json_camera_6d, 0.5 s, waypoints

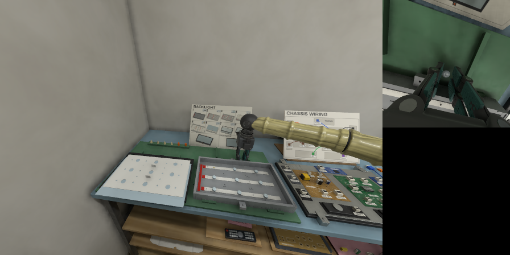R 295 178 752, 0 89 45, 99 6 -13, 23. Base. Head -8 27. Camera 544, 0 -89 -46
{"arm": {"position": [0.295, 0.178, 0.752], "rotation": [0.145, -0.448, 0.882, 0.989, 0.062, -0.131], "gripper": 0.023}, "base": [0.000, 0.000, 0.000], "head": [-0.135, 0.477]}

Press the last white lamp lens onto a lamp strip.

{"arm": {"position": [0.295, 0.187, 0.756], "rotation": [0.145, -0.449, 0.882, 0.989, 0.063, -0.131], "gripper": 0.008}, "base": [0.000, 0.000, 0.000], "head": [-0.134, 0.477]}
